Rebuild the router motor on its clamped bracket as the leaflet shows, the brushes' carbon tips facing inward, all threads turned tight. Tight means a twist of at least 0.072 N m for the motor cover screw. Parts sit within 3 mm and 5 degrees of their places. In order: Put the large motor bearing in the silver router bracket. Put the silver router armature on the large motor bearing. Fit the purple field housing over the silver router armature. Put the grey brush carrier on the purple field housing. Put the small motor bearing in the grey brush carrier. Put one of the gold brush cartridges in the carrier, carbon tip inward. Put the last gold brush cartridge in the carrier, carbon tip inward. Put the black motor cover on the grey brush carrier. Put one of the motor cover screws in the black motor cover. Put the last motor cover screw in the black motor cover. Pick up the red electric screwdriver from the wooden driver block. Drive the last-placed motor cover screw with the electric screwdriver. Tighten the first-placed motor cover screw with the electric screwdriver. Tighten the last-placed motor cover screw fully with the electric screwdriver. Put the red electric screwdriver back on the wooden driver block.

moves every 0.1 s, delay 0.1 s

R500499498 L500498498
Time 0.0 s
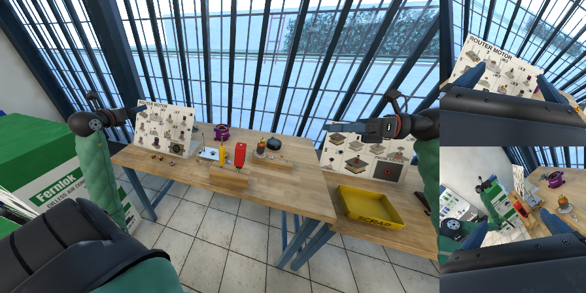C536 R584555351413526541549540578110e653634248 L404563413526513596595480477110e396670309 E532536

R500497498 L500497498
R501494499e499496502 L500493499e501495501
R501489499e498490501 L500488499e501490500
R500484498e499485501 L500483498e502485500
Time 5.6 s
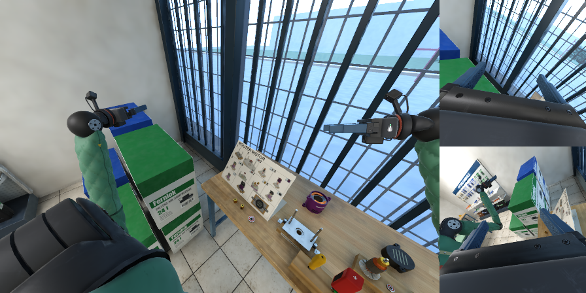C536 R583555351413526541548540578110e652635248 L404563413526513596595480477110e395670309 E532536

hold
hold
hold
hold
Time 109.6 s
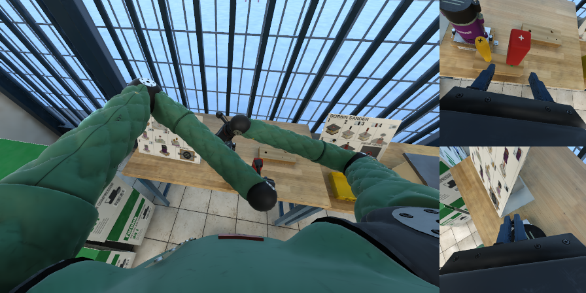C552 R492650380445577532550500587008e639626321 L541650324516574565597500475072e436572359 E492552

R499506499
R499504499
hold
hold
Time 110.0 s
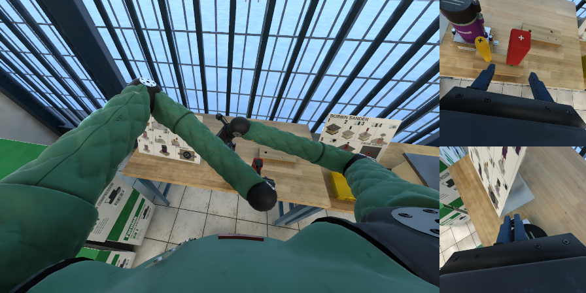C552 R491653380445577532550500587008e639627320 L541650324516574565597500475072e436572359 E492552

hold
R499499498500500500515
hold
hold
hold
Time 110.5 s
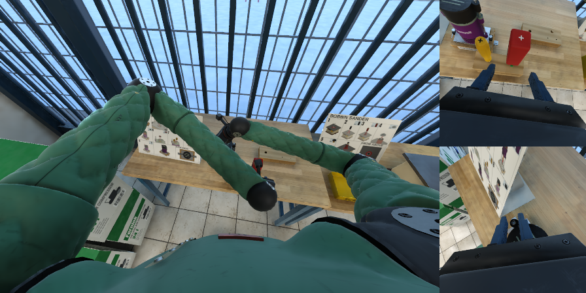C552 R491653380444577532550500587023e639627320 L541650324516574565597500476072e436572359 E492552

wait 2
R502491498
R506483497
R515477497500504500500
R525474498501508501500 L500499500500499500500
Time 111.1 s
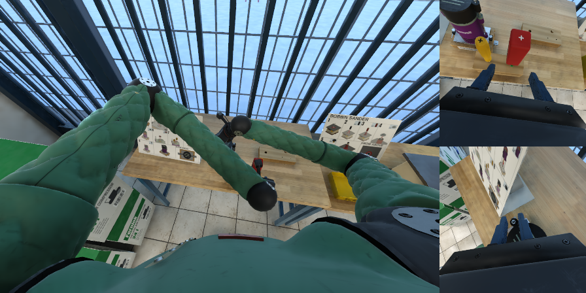C552 R493649380444577532550500587023e640626320 L541650324516574565597500475072e437572359 E492552

R535474499501510501500e528480487 L503501506500497500500
R543476499500510500500e533475483 L505504514500494500500
R547479499500511500500e536473479 L506507521500493500500
R547482499500510500500 L506508525500495500500
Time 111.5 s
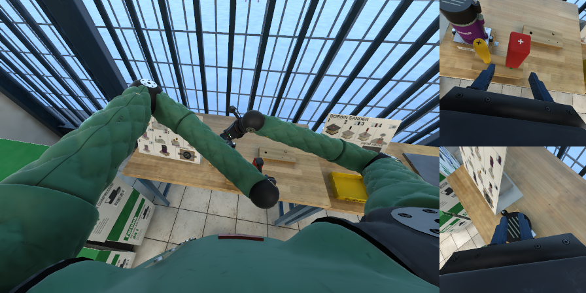C552 R508639380449576540561500579023e652618315 L542651328513575565598500480072e437573359 E492552

R548482500501510500500 L504508524500497500500
R547483499501510500500 L502506520500498500500
R547485499500510500500 L501505516
R549485499500510500500 L501503513500500500460e497498500
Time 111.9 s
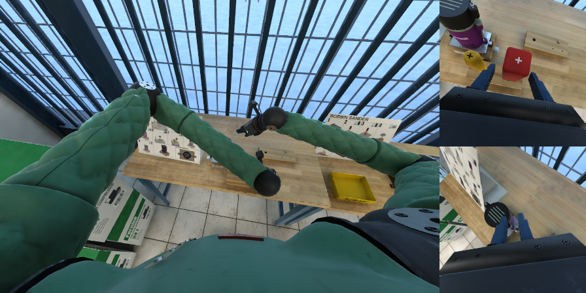C552 R528632380455575548573500569023e667605303 L544655338509575566599500486072e435575359 E492552

R550486499501510500500 L500501506500500500460e498496501
R550487498501510501500 L500499501500500500460
R550488499500511501500 L499499499500500500460
R548490499500511500500 L499499499500500500460
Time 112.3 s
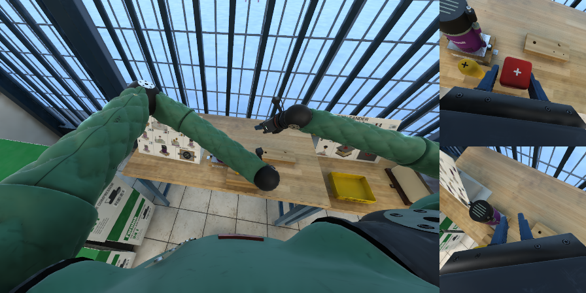C552 R550627379462575555582500557023e681587288 L545656342509575566599501486047e434574359 E492552

R544493499501510499500 L498499499500500500490
R538495499501509500500 L498499499500500500490
R525499499500508500500 L498499499500500500490
R515502499500506500500
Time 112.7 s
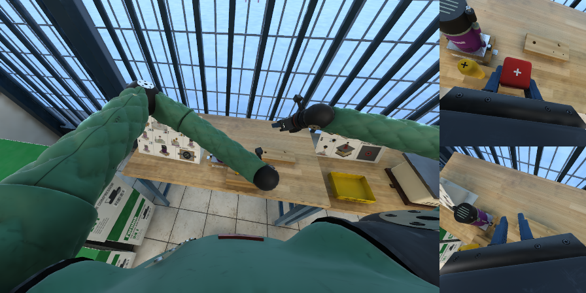C552 R568624380470574560589500545023e689567277 L545656342509575566599500486042e433574359 E492552

hold
R501500499
hold
hold
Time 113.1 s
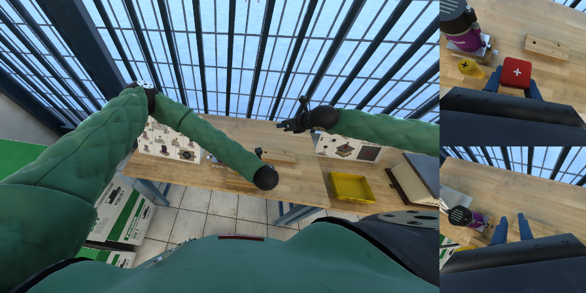C552 R574625380473574562592500539023e690563275 L545656342509575565599500486042e433574359 E492552

hold
hold
L499490498
L499480498
L499470499
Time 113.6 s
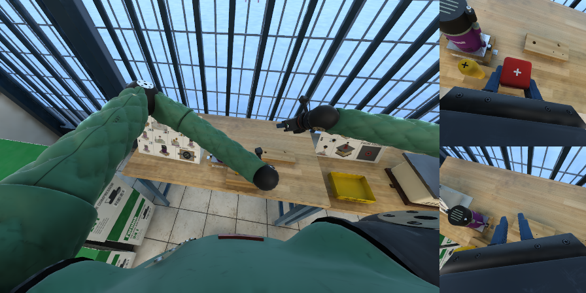C552 R574625380474574561592500539023e690563275 L544655342509575565599500486042e433573359 E492552

L499465499e498479503
L500463498
L500463498
L500462499
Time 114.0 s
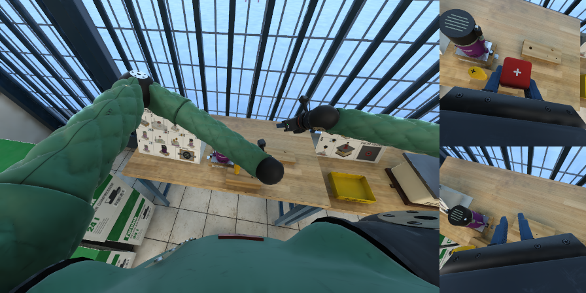C552 R574625380474574562592500539023e690563274 L544642342509575565599500486042e432565360 E492552

L498460500e495476502
L494454503e491471501
L489449506e483468500
L483450511e473469498
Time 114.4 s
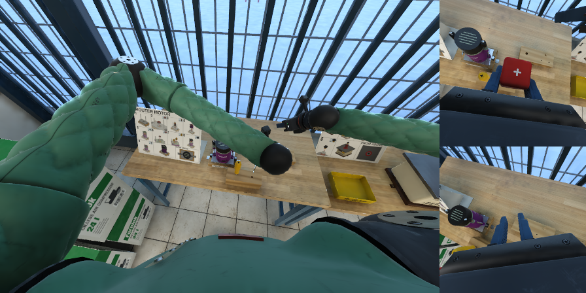C552 R574625380473574562592500539023e690563274 L544624343509575565599501486042e429555361 E492552

L476452516e466471495
L469460521e455475493
L464468526e451479489
L461476529501501500500e447484486
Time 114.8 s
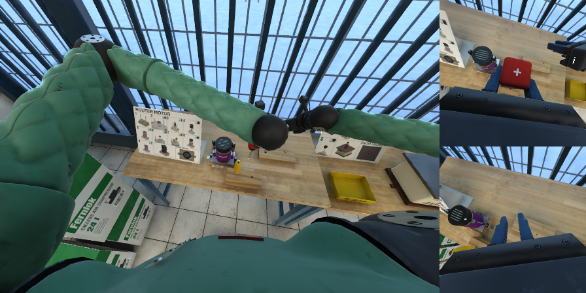C552 R574625380473574561592500539023e690563275 L534606350509575565599500486042e414542359 E492552

L459484530e446489483
R500497499 L457489531e447493481
L456496531e448500480
L456502532e450504479
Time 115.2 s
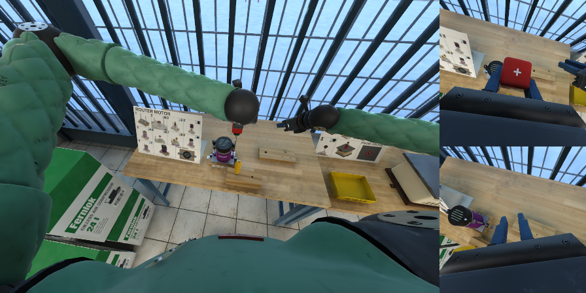C552 R574624380473574561592500539023e690562274 L517598363510575565599501485042e390536351 E492552

L458507530501501499500e454508477
Re499507503 L461511527e461510479
L468513522e473511484
L479512515
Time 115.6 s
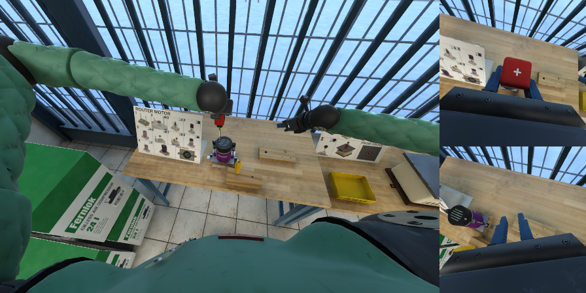C552 R575624380473574561592500539023e691562274 L500601377511575566599500484042e370538341 E492552

L489513506
L496505501
L498500499
hold
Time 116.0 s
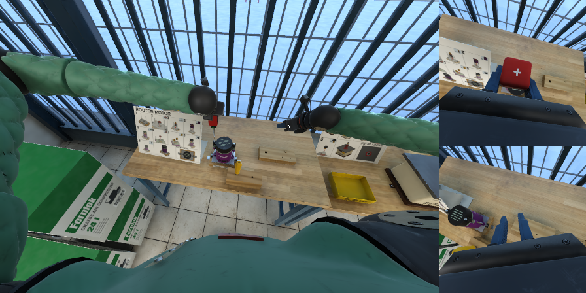C552 R575625380474574561592500539023e691562274 L494607382511574566599500484042e365542338 E492552

hold
hold
hold
L499503498
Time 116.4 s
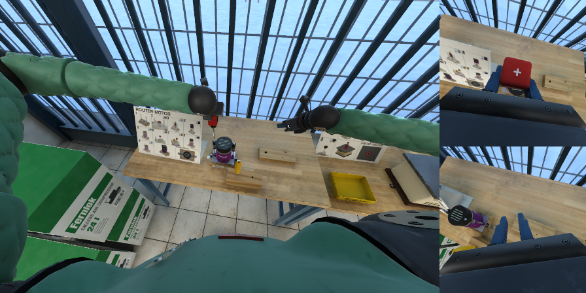C552 R575625380474574561592500539023e691562274 L494607382511574566599500484042e364542338 E492552

L500508498
L500509499
L499507499
L499505498e502502502
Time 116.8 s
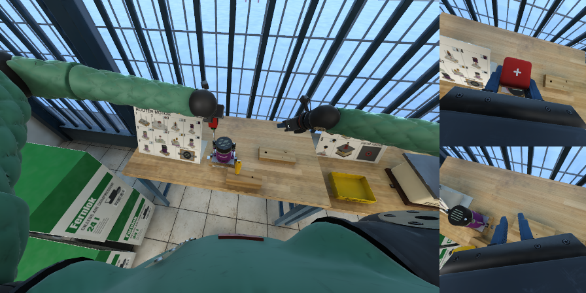C552 R575625380474574561592500539023e691562274 L494611382511574566599500484042e365544339 E492552

L499504498
L499504498
L499504499
hold
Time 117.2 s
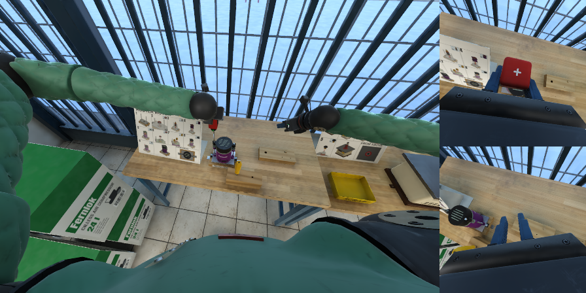C552 R575625380474574562592500539023e691562275 L494612382511574567599500484042e365545339 E492552

hold
hold
L499504499
hold
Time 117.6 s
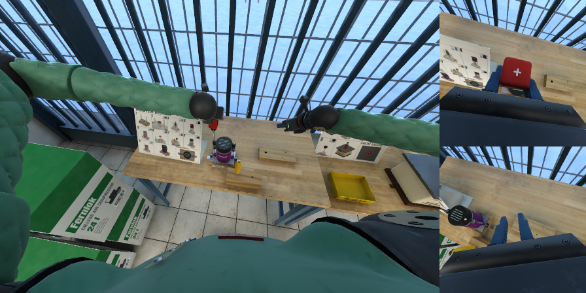C552 R575625380474574561592500539023e691562275 L494612382511574566599500484042e365545339 E492552

L499504499
hold
L499504499
hold
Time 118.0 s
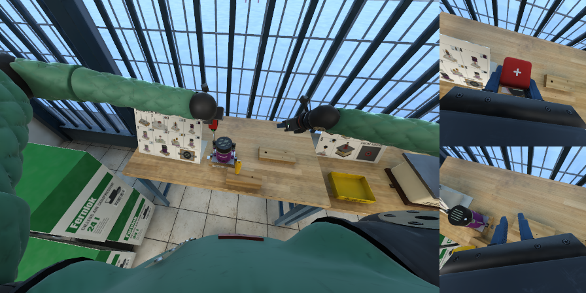C552 R575625380474574562592500539023e691562275 L494612382511574566599500484042e365545339 E492552

L499504499
hold
L499505499
hold
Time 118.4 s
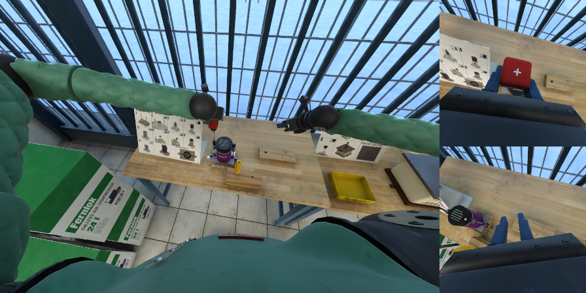C552 R575625380474574562592500539023e691562275 L494612382511574566599500484042e365545339 E492552

hold
hold
hold
hold
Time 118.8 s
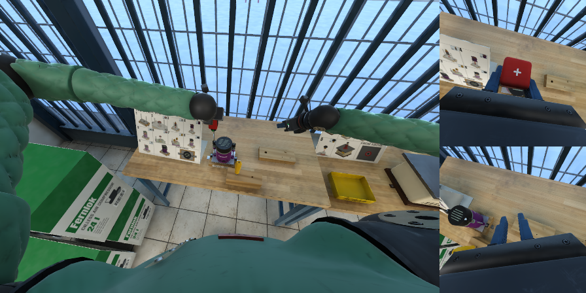C552 R575625380474574562592500539023e691562275 L494613382511574566599500484042e365545339 E492552

hold
hold
L499501499
L499499499
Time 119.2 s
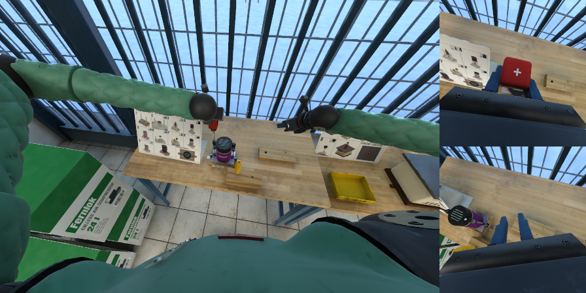C552 R575625380474574562592500539023e691562275 L494613382511574566599500484042e365545339 E492552

L499495499
L500491498
L505486497
L513485496
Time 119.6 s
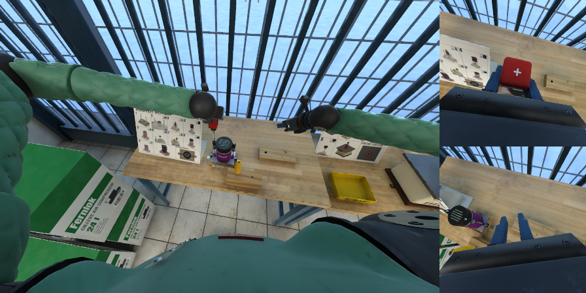C552 R575625380474574561592500539023e691562274 L494612382511574566599500484042e365544338 E492552

L527488494e528496517
L541492492e541498524
L547496491e549500526
L544500491e545505522
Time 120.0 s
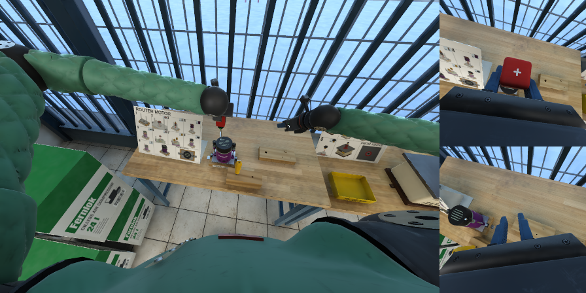C552 R575624380474574562592500539023e691562274 L506607380511574566599500484042e376542346 E492552

L533503492e535509516
L520506493e523511510
L507505496e511507505
L500508497e506507503
